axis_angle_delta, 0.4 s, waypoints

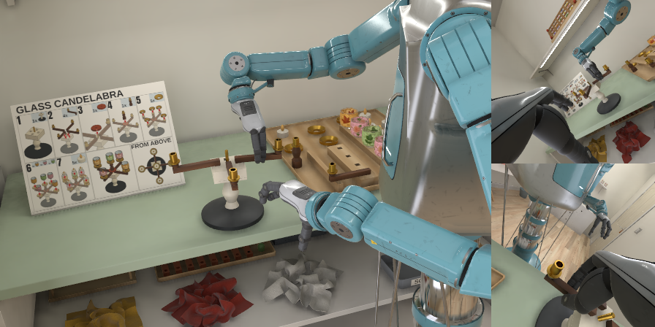R 430 -209 157, -9 -1 -100, -35 94 2, 17, tips 13 29 124, 17 61 126, 4 61 125. L 325 113 173, 39 -37 -84, -62 57 -54, 96, tips 15 12 123, 21 -106 124, 4 -106 125. Base. Camera 171 1050 763, 21 -87 -44, -98 -19 -8

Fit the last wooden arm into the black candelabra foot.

right position: 0.0 0.0 0.2; gripper: 2.7; thumb: 0.2 -0.3 0.0; index: 0.4 0.7 0.0; middle: 0.0 0.6 0.0
